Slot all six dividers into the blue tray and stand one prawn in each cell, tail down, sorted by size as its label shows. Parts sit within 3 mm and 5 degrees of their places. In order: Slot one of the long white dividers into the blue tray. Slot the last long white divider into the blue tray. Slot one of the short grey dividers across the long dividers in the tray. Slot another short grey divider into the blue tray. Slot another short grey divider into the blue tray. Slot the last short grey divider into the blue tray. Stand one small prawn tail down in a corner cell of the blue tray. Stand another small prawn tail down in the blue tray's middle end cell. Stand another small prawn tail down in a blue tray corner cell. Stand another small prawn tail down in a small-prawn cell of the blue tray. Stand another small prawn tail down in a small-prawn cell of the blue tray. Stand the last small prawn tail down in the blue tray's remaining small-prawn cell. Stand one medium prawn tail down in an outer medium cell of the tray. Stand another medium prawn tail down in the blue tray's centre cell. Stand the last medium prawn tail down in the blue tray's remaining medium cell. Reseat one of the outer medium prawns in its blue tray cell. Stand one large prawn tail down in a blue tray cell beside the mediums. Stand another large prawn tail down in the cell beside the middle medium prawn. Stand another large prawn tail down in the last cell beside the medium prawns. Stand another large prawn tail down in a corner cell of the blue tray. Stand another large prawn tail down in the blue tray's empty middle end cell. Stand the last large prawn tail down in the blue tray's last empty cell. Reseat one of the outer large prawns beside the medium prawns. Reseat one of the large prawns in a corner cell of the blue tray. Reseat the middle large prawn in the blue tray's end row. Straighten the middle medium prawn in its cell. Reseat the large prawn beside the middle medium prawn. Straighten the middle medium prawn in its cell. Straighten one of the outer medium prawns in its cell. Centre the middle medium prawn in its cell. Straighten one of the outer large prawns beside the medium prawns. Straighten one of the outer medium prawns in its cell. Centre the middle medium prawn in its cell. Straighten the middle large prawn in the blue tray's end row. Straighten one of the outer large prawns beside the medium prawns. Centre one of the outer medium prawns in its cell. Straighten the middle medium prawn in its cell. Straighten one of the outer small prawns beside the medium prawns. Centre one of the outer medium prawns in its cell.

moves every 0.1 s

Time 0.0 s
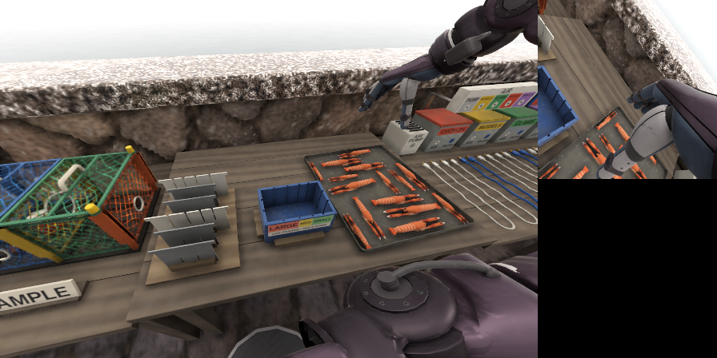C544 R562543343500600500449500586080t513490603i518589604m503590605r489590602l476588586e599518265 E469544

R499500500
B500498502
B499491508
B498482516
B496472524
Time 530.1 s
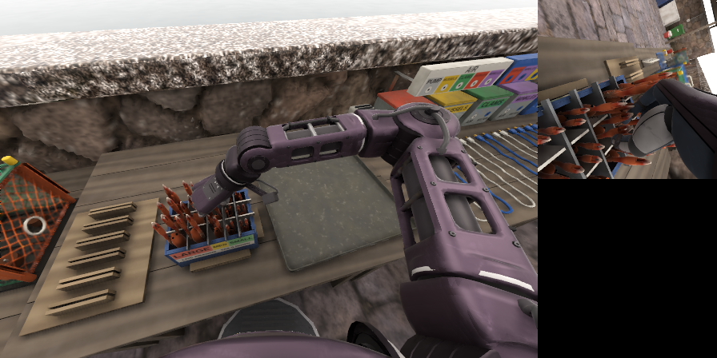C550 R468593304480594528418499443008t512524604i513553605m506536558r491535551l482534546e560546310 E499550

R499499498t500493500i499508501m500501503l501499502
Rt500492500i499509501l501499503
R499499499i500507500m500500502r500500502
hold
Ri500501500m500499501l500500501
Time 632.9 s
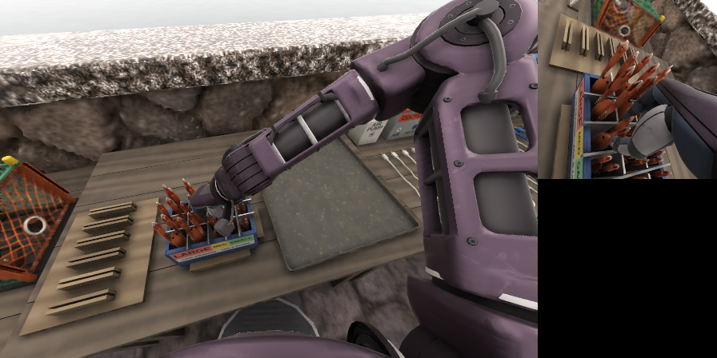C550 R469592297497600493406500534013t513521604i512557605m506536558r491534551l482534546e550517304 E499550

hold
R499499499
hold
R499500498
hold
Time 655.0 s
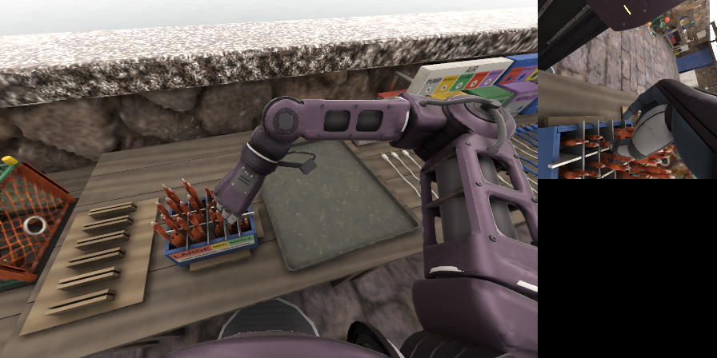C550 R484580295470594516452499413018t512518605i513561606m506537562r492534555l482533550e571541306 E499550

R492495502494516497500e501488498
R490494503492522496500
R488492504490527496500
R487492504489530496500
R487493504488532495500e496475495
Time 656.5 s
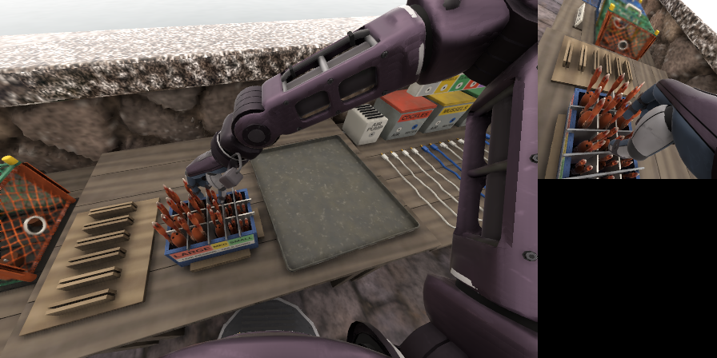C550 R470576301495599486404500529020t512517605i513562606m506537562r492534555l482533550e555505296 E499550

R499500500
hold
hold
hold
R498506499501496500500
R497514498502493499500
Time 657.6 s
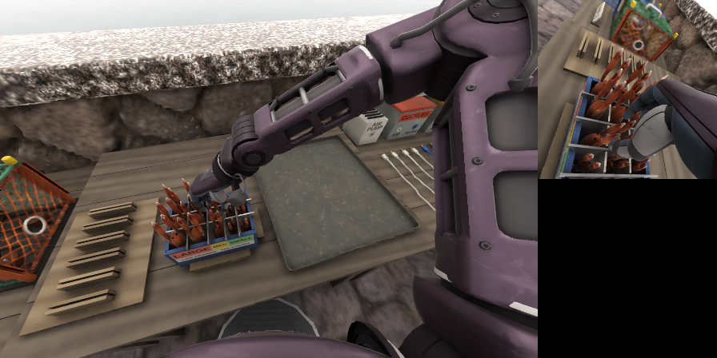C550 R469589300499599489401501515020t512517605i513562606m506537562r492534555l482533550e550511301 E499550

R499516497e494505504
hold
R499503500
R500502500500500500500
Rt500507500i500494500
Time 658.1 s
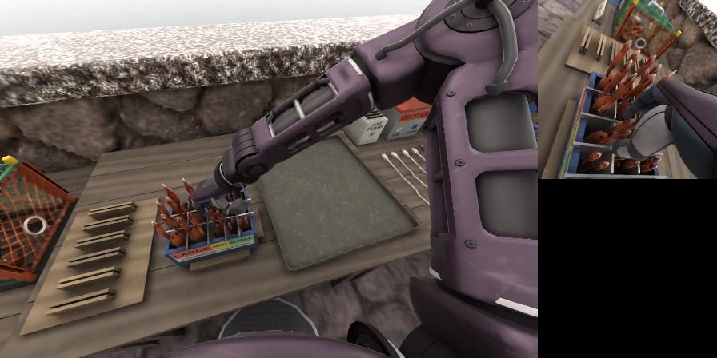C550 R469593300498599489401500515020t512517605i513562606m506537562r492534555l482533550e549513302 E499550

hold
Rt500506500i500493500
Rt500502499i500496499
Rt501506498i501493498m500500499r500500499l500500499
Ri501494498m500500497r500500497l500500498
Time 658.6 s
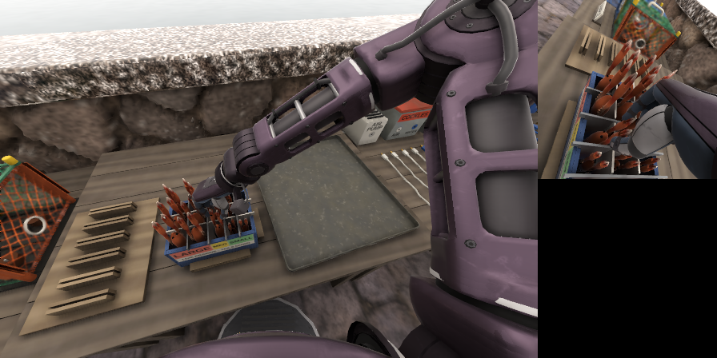C550 R469593300498599489401500515013t512521605i513557605m506537561r492534555l482533549e549513302 E499550

Rt501508499i501494499
Rt500507499m500500498r500500498l500500498
hold
Rm500500499r500501498l500501499
hold
hold
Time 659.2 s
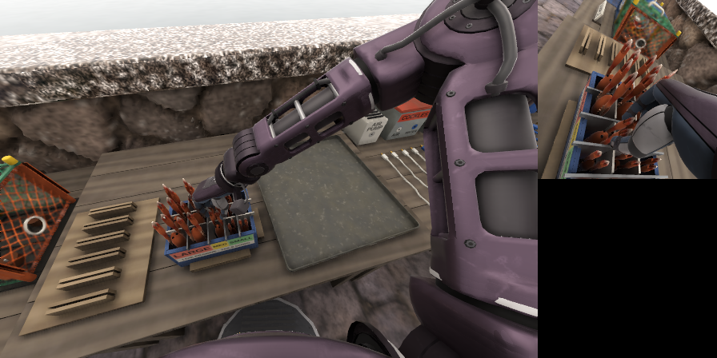C550 R469593300498599489401500515012t512522605i513557606m506537557r492535551l482534546e549513302 E499550

R499501499501500499500
R499501497e498498499
R499501495503500499500e498498499
R499501494504500499500e498498499
R499501494504500499500e497498500
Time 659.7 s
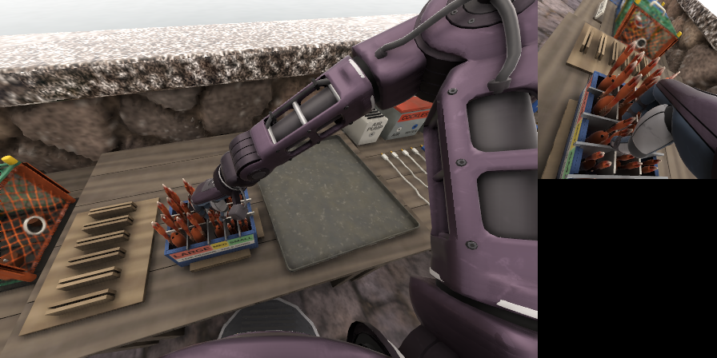C550 R469593299499600493401500515012t512522605i513557606m506537557r492535551l482534546e548512301 E499550

R498500494503501499500e499502502
R498499496502501500500e502504502
R499498498e504505502
R500497499501502500500e504503501
R499497499501504499500
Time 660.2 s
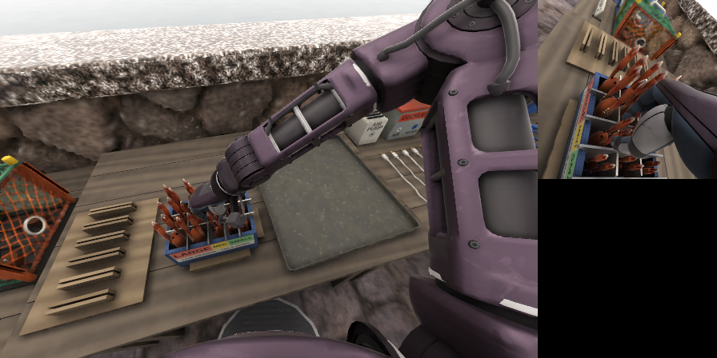C550 R469592297499600496401500516013t512522605i513557606m506537557r492535551l482534546e549513302 E499550

R499498498501508499500
R499499497502511499500
R499499497502513500500
R498500498502513500500
R498500499502511500500
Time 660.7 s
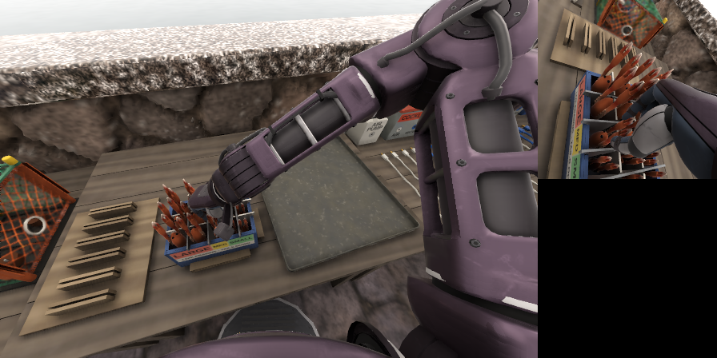C550 R469592297500600499406500534013t512522605i513557606m506537557r492535551l482534546e549515304 E499550

R498500498501508500500
R499501499
R499502499
R499503499
R499503499
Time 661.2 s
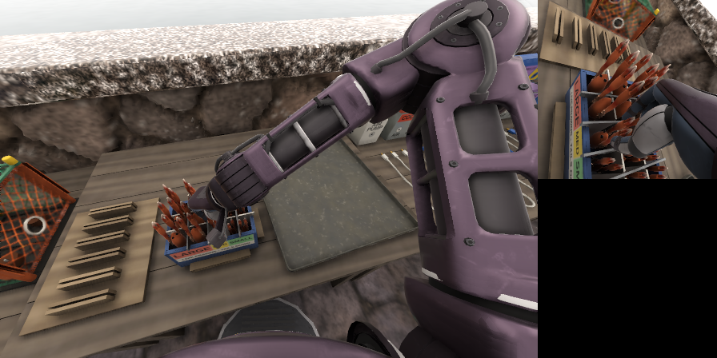C550 R468592296500600500408500540013t512522605i513557606m506537557r492535551l482534546e548517305 E499550

R499503499
hold
hold
hold
R500499500
R500498500t502506499l500500499
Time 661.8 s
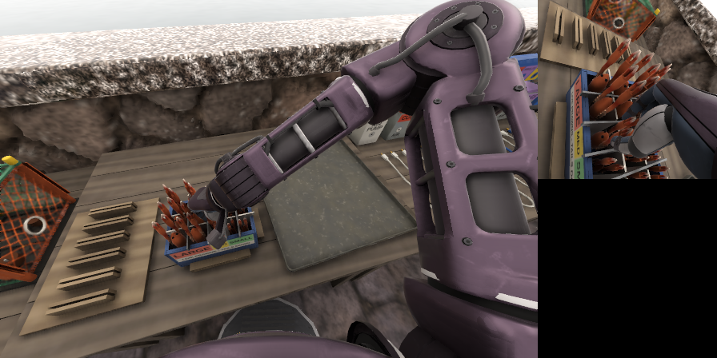C550 R468593296500600500408500540012t512522605i513557606m506537557r492535551l482534546e548517305 E499550

R499497499
hold
R499498498
R499499498
hold
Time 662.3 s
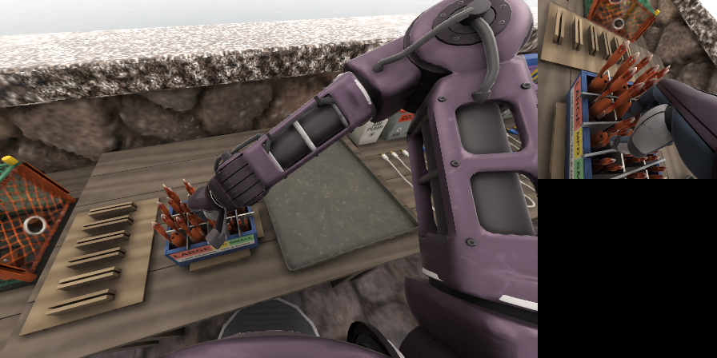C550 R468592296500600500408500540013t513522605i513557606m506537557r492535551l482534546e548517304 E499550

hold
R499501499
R499502499
R499503499t499506499
R499504499
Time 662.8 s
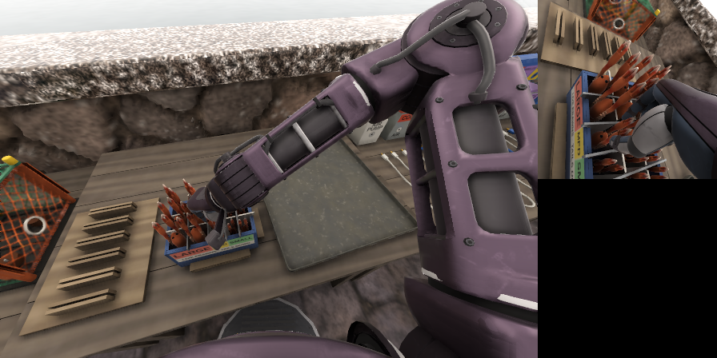C550 R468592296500600500408500540013t513522605i513557606m506537557r492535551l482534546e547517305 E499550

hold
hold
hold
R500502500
R500502501
R500501502
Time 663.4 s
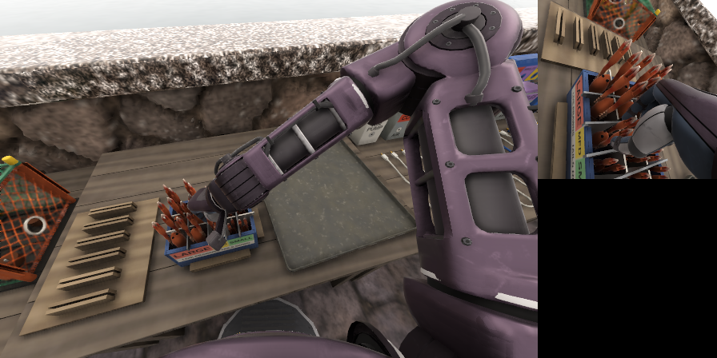C550 R468593296499600500408500540013t512522605i513557606m506537557r492535551l482534546e547518305 E499550

R500501503
hold
hold
hold
Rt500503499i500497499
Rt501500500i500499500
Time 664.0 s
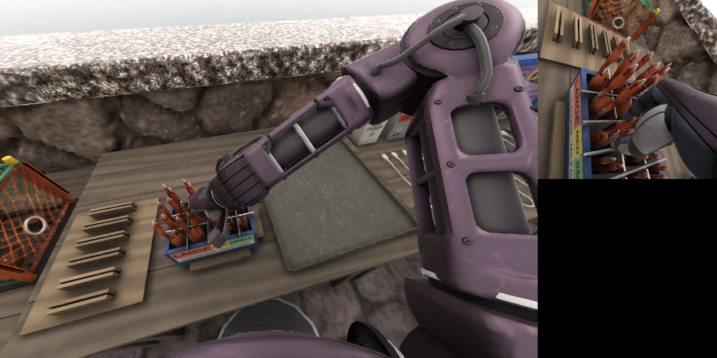C550 R469593297500600500408500540013t512521605i513557605m506537557r492535551l482534546e548518305 E499550

Rt500498500i500502500
Rt500496500i500504500
Rt500493500i500507500m500500501r500500501l500500501
Rt500495500i500505500m500500503r500499502l500499502
Rm500500504r500499503
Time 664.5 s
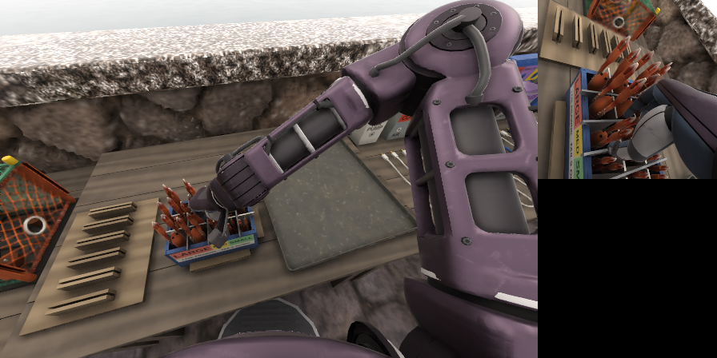C550 R469593297500600500408500540023t512515605i513564606m506537559r492534552l482533547e548518305 E499550

Rl500499502
R500495499t501500500
R500488499m500500501r499500502l500500502
R500479500
R500472501r500500501e504472483
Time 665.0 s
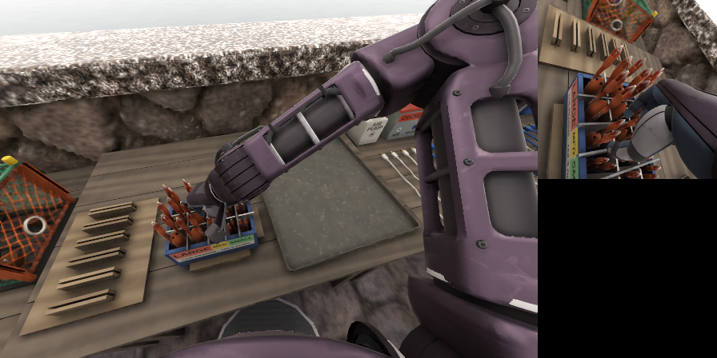C550 R469588297500600500408500540023t513514605i513564606m506537562r491534555l482533550e549514303 E499550

R501470504e506472481
R501474505
R501484505
R501492503
hold
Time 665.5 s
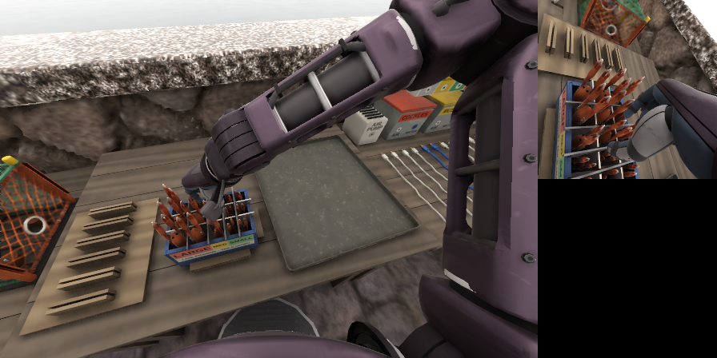C550 R470578299500600500408500540023t513514605i513564606m506537562r492534555l482533550e552506297 E499550

R499500499
hold
hold
hold
R497502503501503501500t500503500i500497500
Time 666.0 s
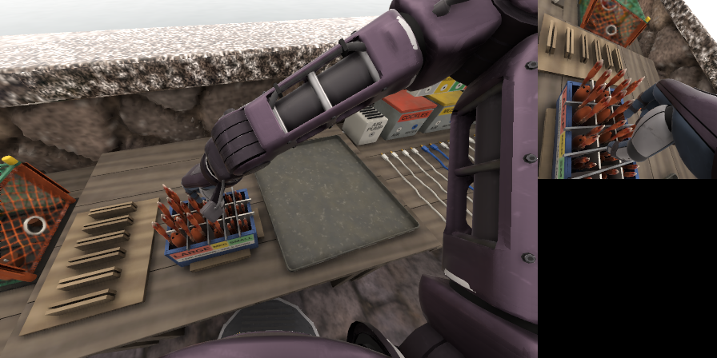C550 R470579299500600500409500540023t513514605i513564606m506537562r492534555l482533550e552506297 E499550

R494503508502507503500t500510500i500490500
R490504514503513505500t500506499i500494499m500500499r500500499
R488506518504516506500t500504500i500495500m499500500r500500501
R488509518505517506500t500504500i500495500r500500501
R490511515504514506500m500500501
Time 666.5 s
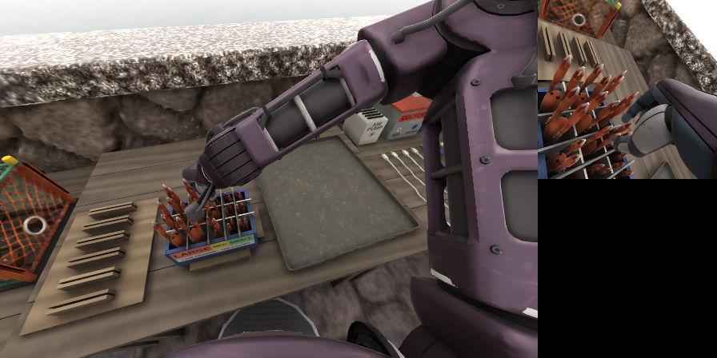C550 R465582307492599507421489560009t513523605i513554606m505536562r492534556l482533550e548511301 E499550

R494513509503509504500t500501500i500498500
R497515503t500505499i501494499m500500499r500500498l501500499
R499515499t500502500i500499500m499500500r500500499l501500500
R500514498m500500501
R501513498m500500501r500500501l500500501e498508504
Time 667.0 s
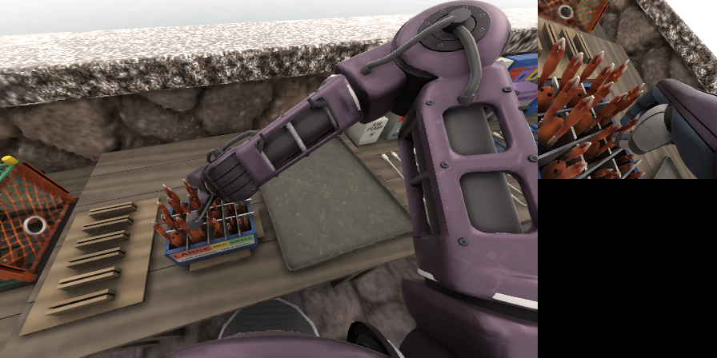C550 R464589308490599509424486564005t513526605i513551605m505536563r492534555l482533550e546518305 E499550

R501511498
R502506497i500501500
R503502496
R504499495
R504499495
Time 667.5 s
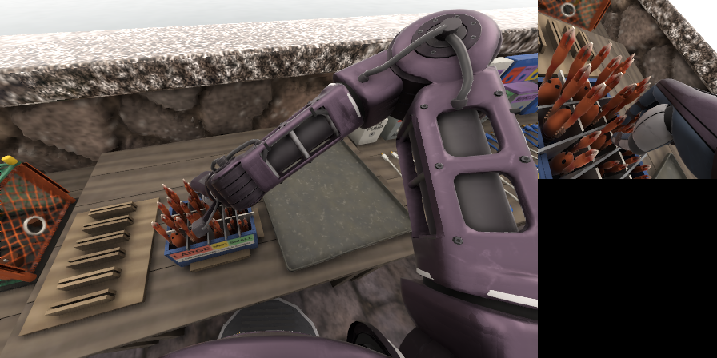C550 R466591307489599509424486564006t513526605i513552605m505537563r492534556l482533550e546520306 E499550

R504499495
R503500495
R503500495
R503499495
R502494497
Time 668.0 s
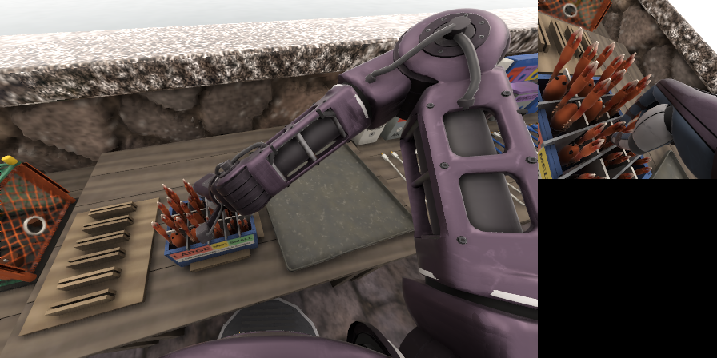C550 R468590305489599509424486564006t513526605i513552605m505537563r492534556l482533550e547520306 E499550

R500489498
R499484499
R498480500t500495500i500505500
R496476503499498498500t500486500i500514500e502476486
R493474505497497496500e498471483
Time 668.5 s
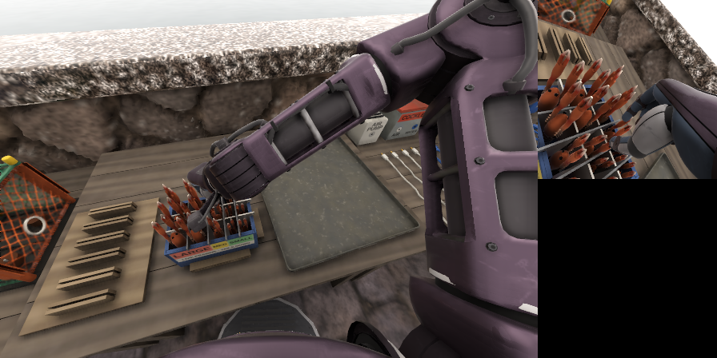C550 R467581305491599508423488563018t513518605i513561606m505537563r492534556l482533550e549513302 E499550

R489472507495495494500
R487471509495494493500
R488475508496494495500
R491482505496495496500
R496490502
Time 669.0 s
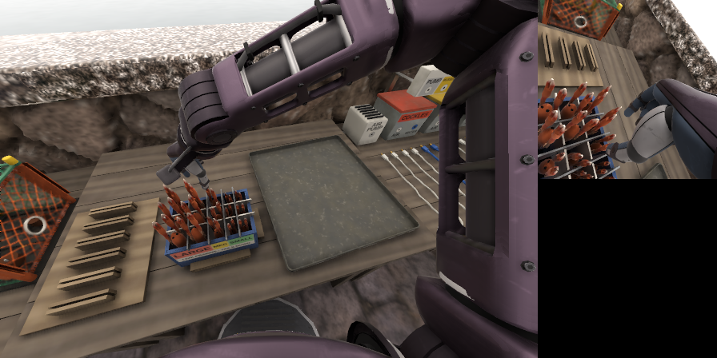C550 R462570309500600500417500556026t513512605i513566606m505537563r492534556l482533550e546503296 E499550

R498496501
hold
hold
hold
R503506497501501501500t500513500i500488500
R507513495502503502500
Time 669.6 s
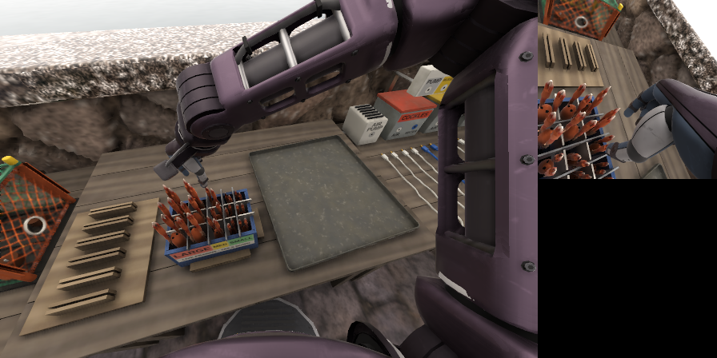C550 R463570309500600500417500556022t513515605i513563606m505536563r492534556l482533550e546503296 E499550

R510519492503505503500t500507500i500493500
R510522490503506503500t500506499i500494499m500500498r500500499l500500499e502503502
R510524490503506503500t500503500i500497500m500500499r499500500l500501500e502508506
R509523492502505503500t500503499i500495499r500500499l500500499e502513510
R506521494501503502500t500499500i499500500m500500501r500500501l500500501
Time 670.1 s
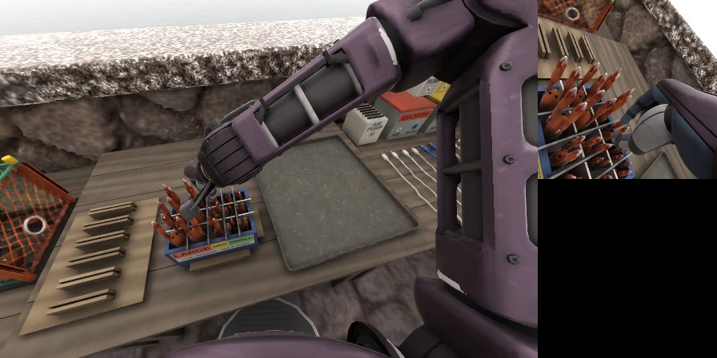C550 R468581305494600505423492563006t513526604i513552605m505536561r491534555l482533550e547506298 E499550

R502520497t499500500i499500500
R499518499i500501500
R498515500500500500500t500501500
R498513500r500500499
R498511500
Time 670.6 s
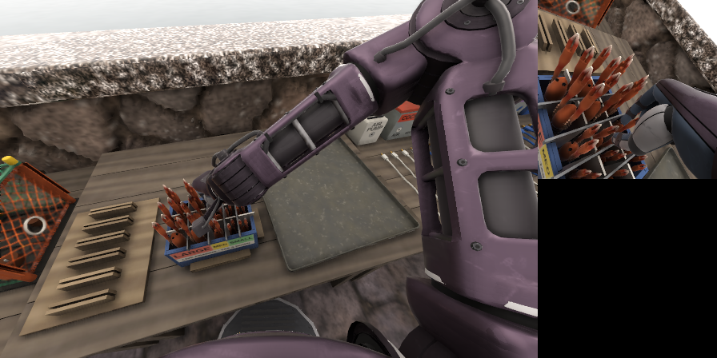C550 R468589304493600505424492564006t512526604i513553605m505536562r492534556l482533551e546514303 E499550

R497507502
R496502503
R495499503
R495499502
R496499501
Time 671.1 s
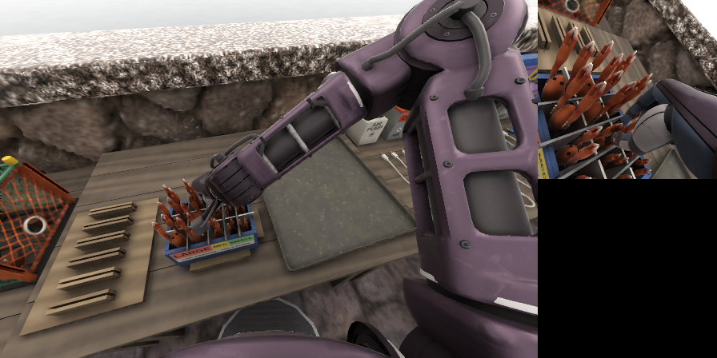C550 R467591306494600505424492564006t513526604i513553605m505536562r492534555l482533551e545515304 E499550

R497500501
R497499501
R497500501
R497499501
hold
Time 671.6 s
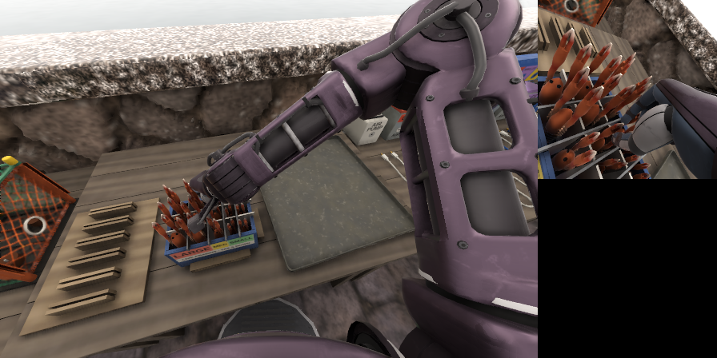C550 R465591307494600505424492564006t513526604i513553605m505536562r492534555l482533551e544515304 E499550

hold
hold
R500497499
R501494498e501492495
R501489498
R500485498
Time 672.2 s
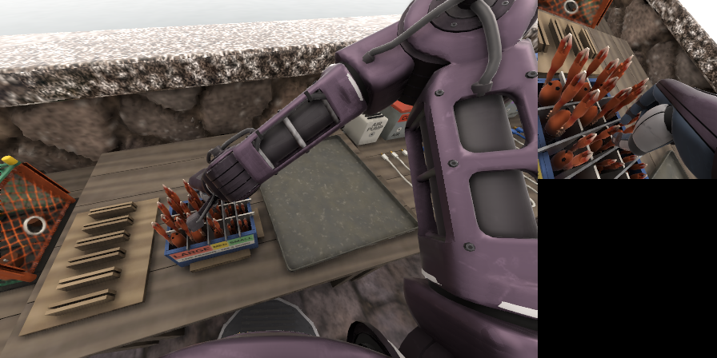C550 R466588307494600505424492564006t513526604i513553605m505536562r492534555l482533551e544513302 E499550

R499480500
R500476504500498499500
R501473511498494497500
R501472518497491495500
R500475519497491495500
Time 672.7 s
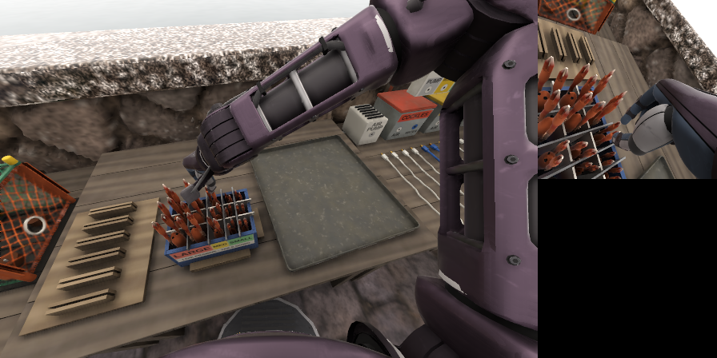C550 R466577311497600503419496559006t513526604i513553605m505536562r492534555l482533551e547504296 E499550

R500481515497492497500
R500489508498495498500e504499499
hold
hold
hold
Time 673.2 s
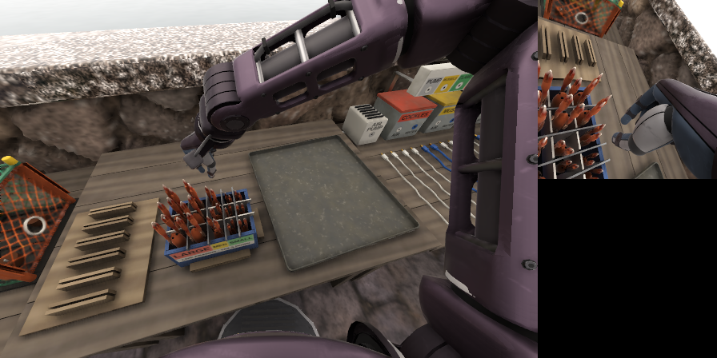C550 R467571315500600500415500553006t513526604i513553605m505536562r492534555l482533551e549502295 E499550

hold
R500506493501502501500e502502502
R502512487502505503500e503505504
R504520479503508504500e501506505
R505525476504510505500
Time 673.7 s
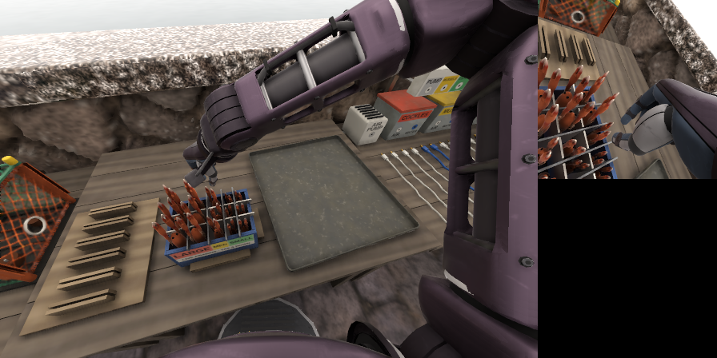C550 R468576311497600502419496558006t513526604i513553605m505536562r492534555l482533551e549504296 E499550

R503528478504508505500
R501526485503506504500
R499522493
R499518498
R498515500
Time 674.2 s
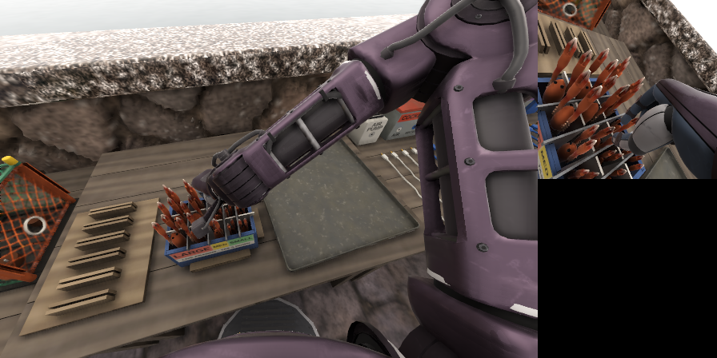C550 R468588304492599507424489565006t513526604i513553605m505536562r492534555l482533551e547513302 E499550

R498513500
R496507502
R495502504e495500500
R494499504e495497498
R494499503e496498499
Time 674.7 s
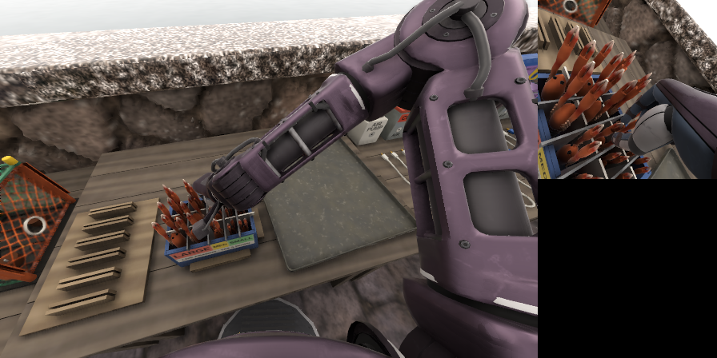C550 R467591306492599507424490565006t513526604i513553605m505536562r492534555l482533551e545515304 E499550

R495499503e497499500
R495499503
R496499503
R496499502
R497499502
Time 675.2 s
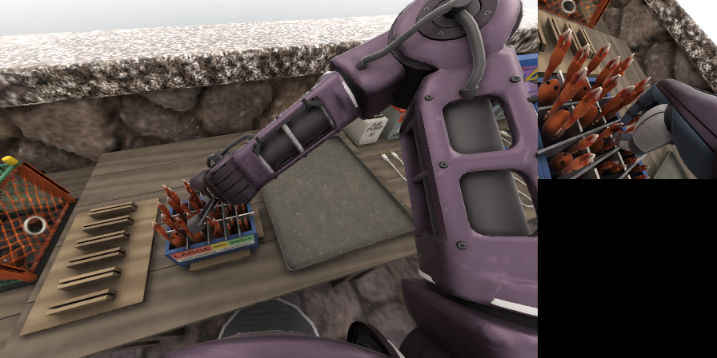C550 R465590307492599507424490565006t513526604i513553605m505536562r492534555l482533551e543515304 E499550

R497500501
R497500501
R497500501
hold
hold
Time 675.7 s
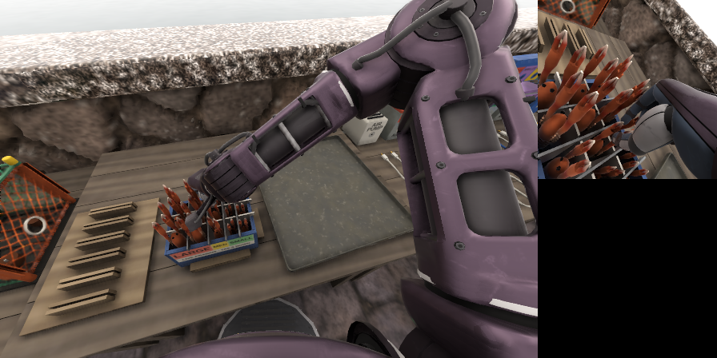C550 R464590308492599507424490565006t513526604i513553605m505536562r492534555l482533551e542515304 E499550

R500500499
R501500498
R501500498
R501500498
R501500498
